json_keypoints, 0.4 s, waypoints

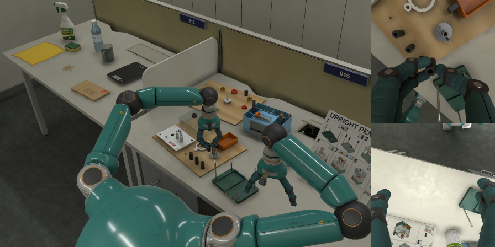R 343 -265 225, 0 0 -100, 0 100 0, 126, tips 0 -75 146, 12 74 147, -12 74 147. L 597 86 118, 0 2 -100, 50 -87 -2, 6, tips 0 11 145, 12 -12 147, -12 -11 146. Base. Camera -552 -549 1196, 68 44 -59, 50 -86 -7
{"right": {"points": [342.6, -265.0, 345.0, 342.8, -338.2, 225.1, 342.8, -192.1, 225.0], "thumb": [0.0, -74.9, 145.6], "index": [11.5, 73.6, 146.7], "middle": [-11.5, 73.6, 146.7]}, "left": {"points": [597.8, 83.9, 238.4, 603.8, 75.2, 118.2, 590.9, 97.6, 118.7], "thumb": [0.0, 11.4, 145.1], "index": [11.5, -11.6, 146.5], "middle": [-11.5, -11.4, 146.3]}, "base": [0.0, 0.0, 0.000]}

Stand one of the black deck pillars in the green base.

{"right": {"points": [342.5, -265.2, 345.1, 342.8, -338.2, 225.1, 342.8, -192.1, 225.2]}, "left": {"points": [587.6, -25.3, 230.0, 593.6, -29.5, 109.8, 581.8, -13.4, 110.4], "thumb": [0.0, 5.9, 143.2], "index": [11.5, -7.0, 145.2], "middle": [-11.5, -7.6, 145.1]}}
